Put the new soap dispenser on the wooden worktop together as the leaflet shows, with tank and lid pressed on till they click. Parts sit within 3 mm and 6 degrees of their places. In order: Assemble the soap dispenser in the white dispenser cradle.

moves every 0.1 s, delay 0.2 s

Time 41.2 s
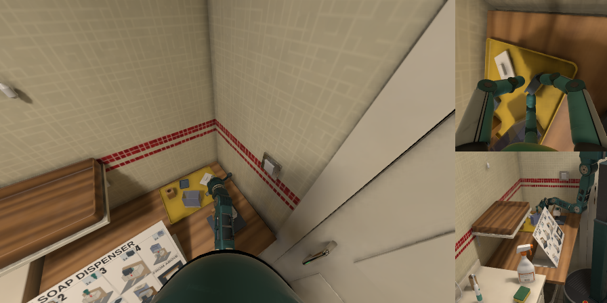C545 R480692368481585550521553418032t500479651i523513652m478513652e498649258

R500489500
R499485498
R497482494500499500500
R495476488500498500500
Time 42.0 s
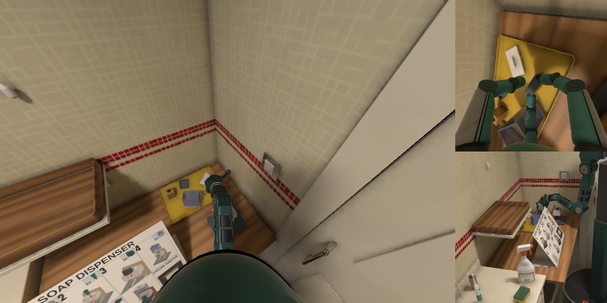C545 R478679362480585549524553419032t500480650i523513652m478513652e499650254

R500463461500494500500
R506465458500494500500
R513470457500494500500
R521477457500494500500
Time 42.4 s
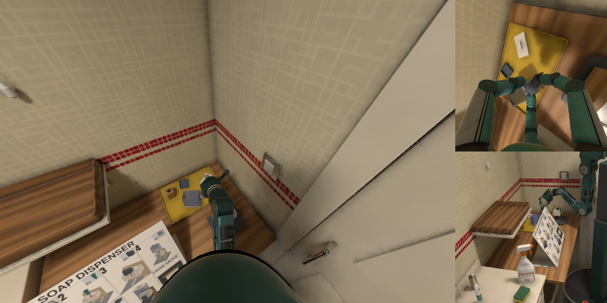C545 R477662347476584548530554421032t500480650i523513652m478513652e499650245

R529485458499494500500
R536496462499494500500
R539507468500494499500
R535515477500495499500
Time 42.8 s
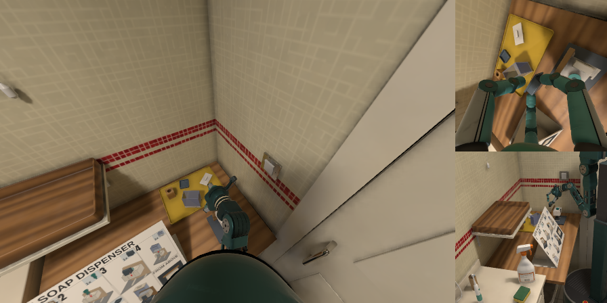C545 R485651328472584547537554424032t500480650i523513652m478513652e498650234

R528519486500496500500
R517519494
R507516499499499500500
R502509500499499499500
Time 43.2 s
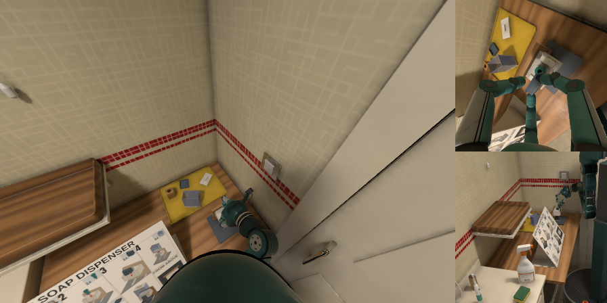C545 R500656317469584545543554428032t500480650i523513652m478513652e491649231

hold
hold
R500500500
hold
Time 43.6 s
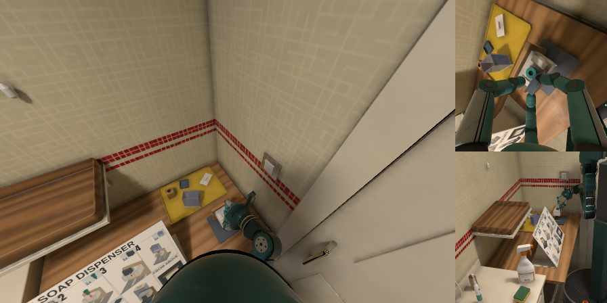C545 R502661316469584544544554428032t500480650i523513652m478513652e491649231

R501501500
R502503500
R501504500
R500505500
R500505500
R500505500
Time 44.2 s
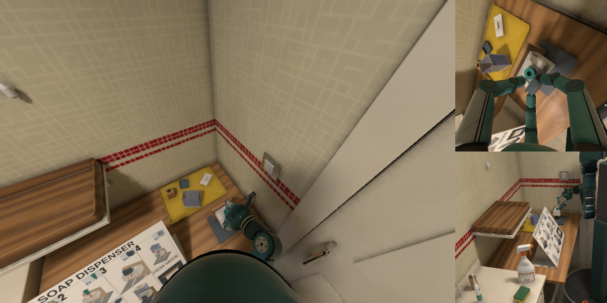C545 R502662316469584544544554428032t500480650i523513652m478513652e490649231

R500505500
R500504500
R500503500
R500501500
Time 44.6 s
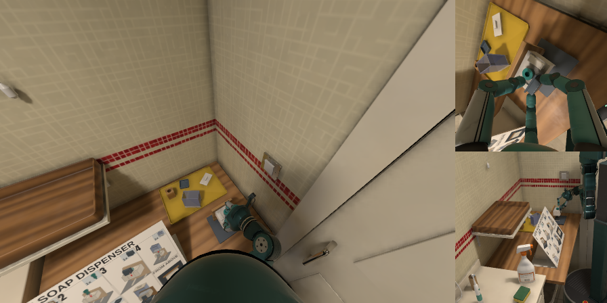C545 R502664316469584544544554428032t500480650i523513652m478513652e490649230

hold
hold
R500503500
R500506500
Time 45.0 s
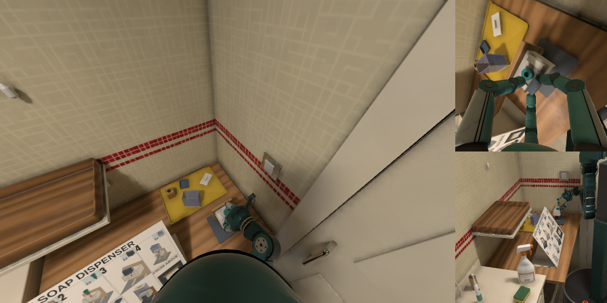C545 R502665316469584544544554428032t500480650i523513652m478513652e490649230

R500508500
R500508500
R500507500
R500506500
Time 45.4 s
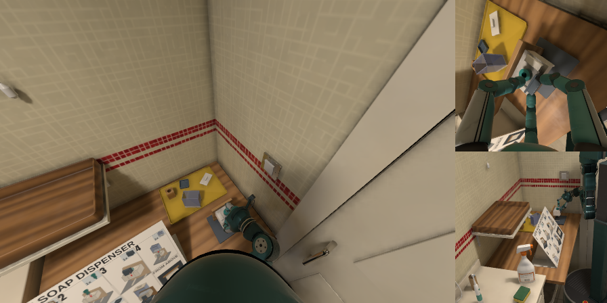C545 R502668316469584544544554428032t500480650i523513652m478513652e489649229

R501505500
R500504500
R500502499
hold
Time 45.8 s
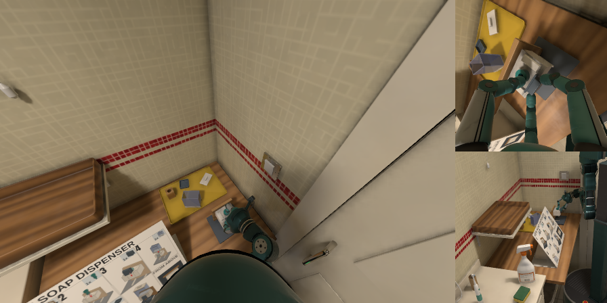C545 R502670317469584544544554428032t500480650i523513652m478513652e489649228

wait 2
Rt500497501i496498499m504498499
Rt500491502i501501500m498501500
Rt500488501i505503500m494503500
Rt500491501i505503500m494504500
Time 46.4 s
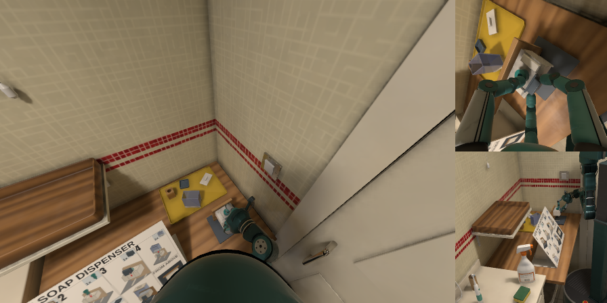C545 R502670316469584544544554428032t500479651i523513652m478513652e488649228

hold
hold
hold
R501495499t500497500i503501500m498501500
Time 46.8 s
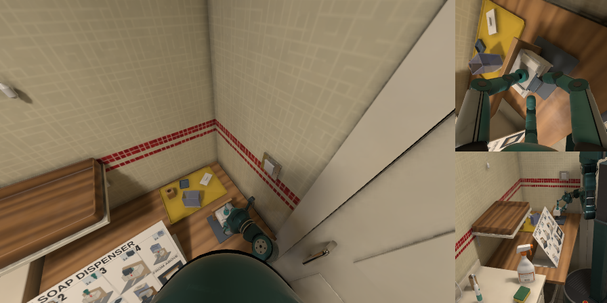C545 R502670316469584544544554428048t500468652i528516652m472516652e488649228

R502490498t500491500i507504500m493504500
R502486497501499499500t500486500i512507500m489507500
R501484495501498499500t500483500i515508500m485508500
R495482491502494500500t500487500i512507500m488507500
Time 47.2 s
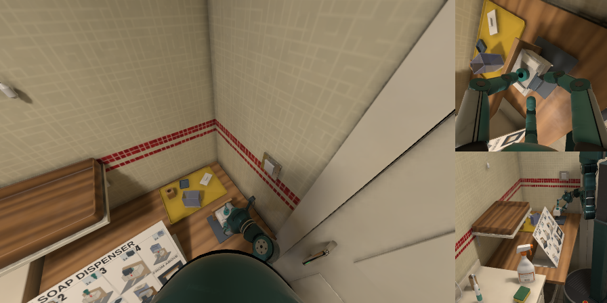C545 R503668316469584544544554428055t500464652i531518652m469518652e488649229

R488483487503489500500
R479486483503485499500
R471489480504482499500
R465492481505481500500
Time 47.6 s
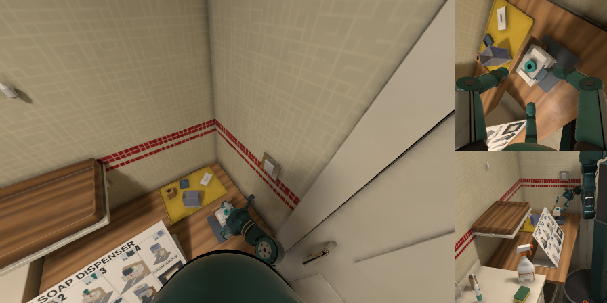C545 R500661312466583544551556434088t500447652i545526653m455526652e488649230

R463494484505481500500
R462496489504481500500
R461498493504481500500
R462500500505482500500
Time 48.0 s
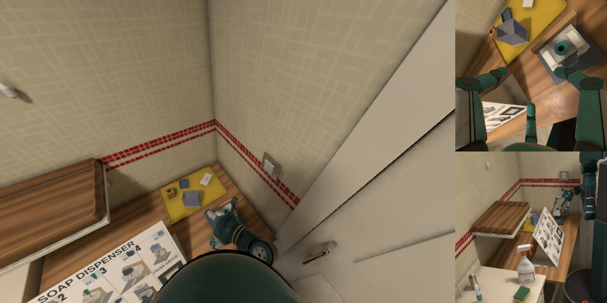C545 R486657304456581539567558455090t500447652i546527653m454527652e487648226

R462501508505482500500
R464502517505481500500
R469503525505482500500
R474504532505482500500
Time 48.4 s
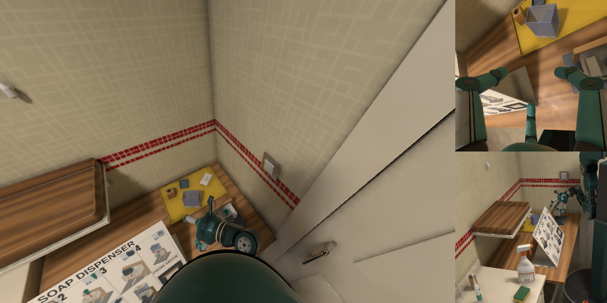C545 R468657303447579530578560480090t500447652i546527653m454527652e494648225

R479504536504481500500
R485504539505481500500
R489505541505482499500
R493506541505482499500
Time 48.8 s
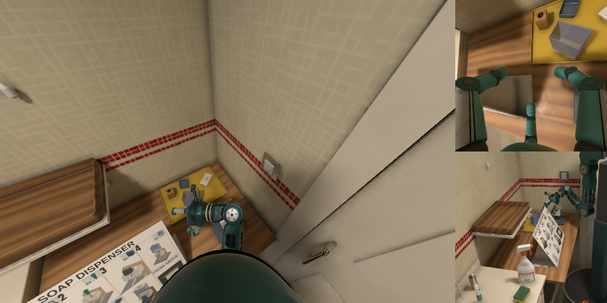C545 R456658315440578519580560507090t500447652i546527653m454527652e500650245

R496506541505482499500
R499506539505483499500
R500507535504485499500
R501508525503488500500
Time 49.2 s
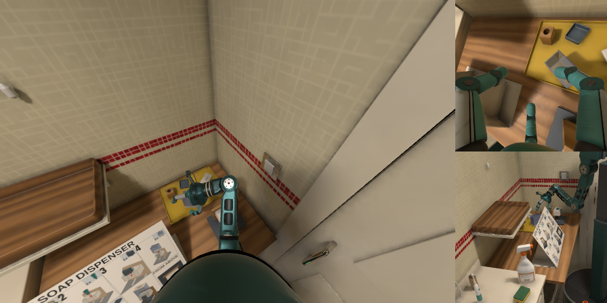C545 R452661333437578508575557534090t500447652i546527653m454527652e500646271

R501507515502492500500
R501504507
R501501501501499499500
hold
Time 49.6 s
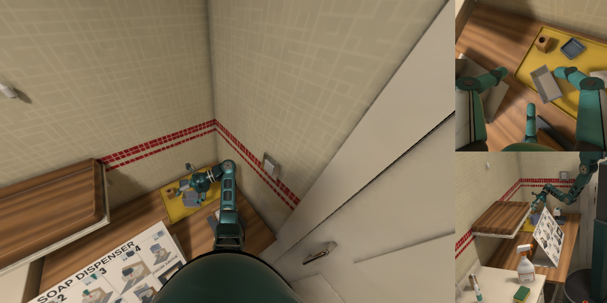C545 R452664344436577499567555550090t500447652i546527653m454527652e500637287

R500500500
R500503501
R499513501
R499524500
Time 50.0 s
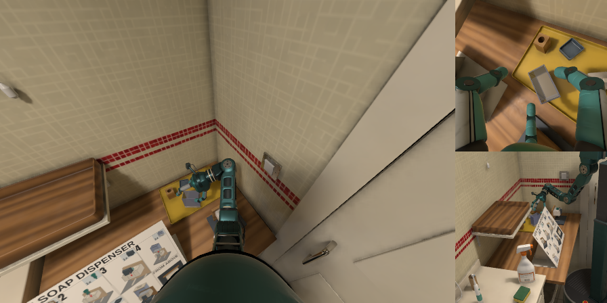C545 R453664345437578500567554551090t500447652i546527653m454527652e500637288

R500529499
R500528500
R500524500
R500519500
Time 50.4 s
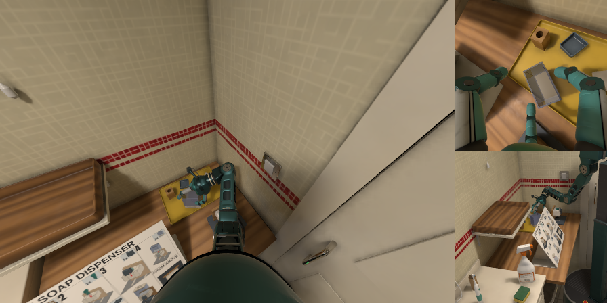C545 R452673344437578499567555551090t500447652i546527653m454527652e500637288

R500515500
R501511500
R501508500
R500506500
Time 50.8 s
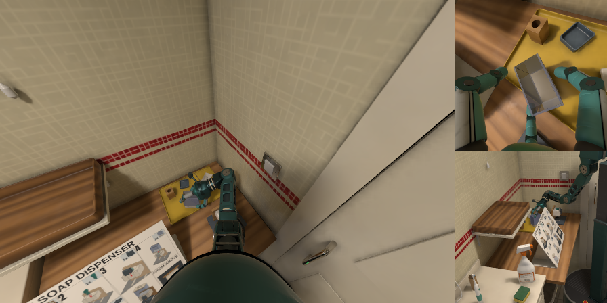C545 R452682345437578499567555551090t500447652i546527653m454527652e500637289

hold
hold
hold
R500500500t500506500i495497500m505497500
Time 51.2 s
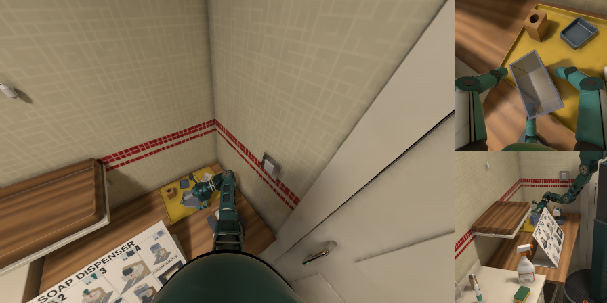C545 R452685345437578500567554551090t500447652i546527653m454527652e500637289

Rt500511500i490494500m510494500
Rt500512500i490494500m511494500
Rt500512500i490494500m510494500
hold
Rt500509498i487493497m512493497
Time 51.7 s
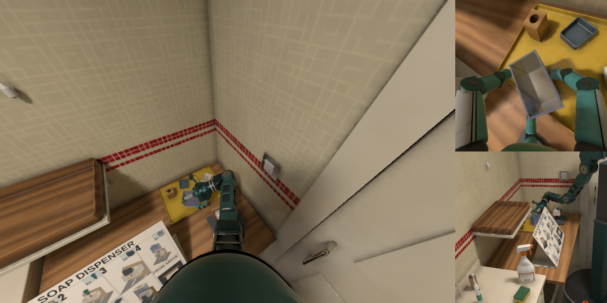C545 R452685345437578500567554551072t500456653i539522653m462522652e500637289

Rt500521493i471483488m527484489
Rt500533485i458476476m539477477
Ri457475476
Rt500526488m532481481
